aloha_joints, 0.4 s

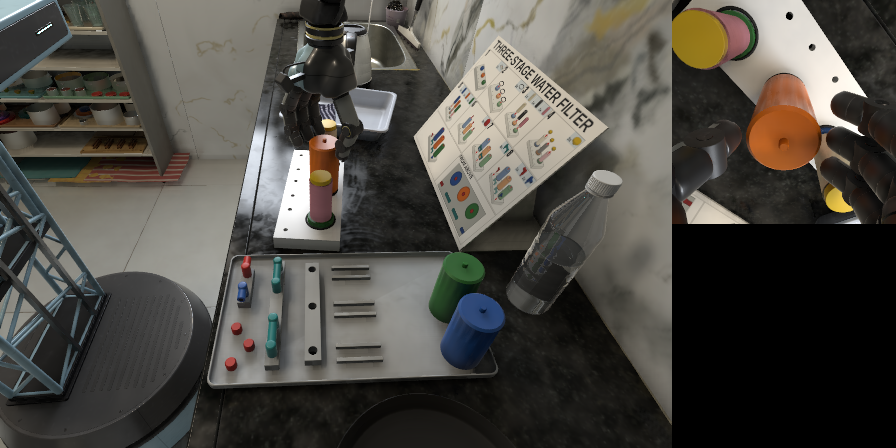R joints 16 41 20 112 -26 31 -108, 670 -3 149, 1 0 -100, -64 77 0, 68, tips 0 -47 176, 30 44 178, 0 45 178, -30 44 178. Torso joints 626. Base. Camera 618 -618 516, 9 72 -69, 99 -10 3
[0.287, 0.709, 0.356, 1.958, -0.452, 0.545, -1.881, 0.45, 0.000, -0.047, 0.176, 0.030, 0.044, 0.178, 0.000, 0.045, 0.178, -0.030, 0.044, 0.178, 0.626, 0.000, 0.000, 0.000]

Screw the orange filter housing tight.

[0.433, 0.764, 0.548, 1.952, -0.677, 0.617, -2.504, 0.45, 0.000, -0.047, 0.176, 0.030, 0.044, 0.178, 0.000, 0.045, 0.178, -0.030, 0.044, 0.178, 0.626, 0.000, 0.000, 0.000]
